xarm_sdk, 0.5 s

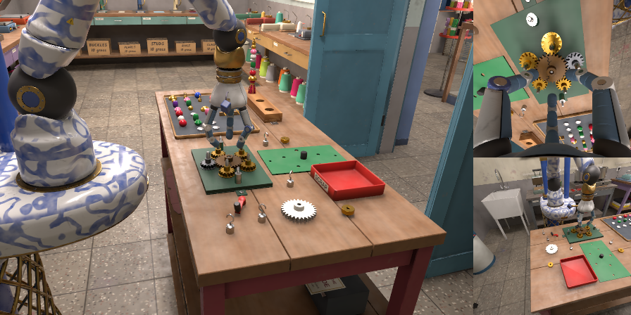R 434 92 934, 0 1 -100, -66 75 1, 50, tips 0 -33 147, 28 17 147, -28 16 147. Base. Camera 219 -740 1300, 25 87 -44, 96 -27 2
arm.set_servo_cartesian([434.3, 92.5, 933.5, 179.5, 0.3, -138.7])
arm.set_gripper_position(299)
arm.move_thumb(0.0, -33.2, 146.8)
arm.move_index(28.3, 16.7, 146.5)
arm.move_middle(-28.4, 16.5, 146.7)
base.move(0.0, 0.0, 0.0)

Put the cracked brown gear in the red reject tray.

arm.set_servo_cartesian([434.4, 92.6, 912.4, 179.5, 0.3, -138.7])
arm.set_gripper_position(219)
arm.move_thumb(0.0, -28.9, 145.8)
arm.move_index(23.6, 14.2, 145.5)
arm.move_middle(-23.6, 14.0, 145.7)
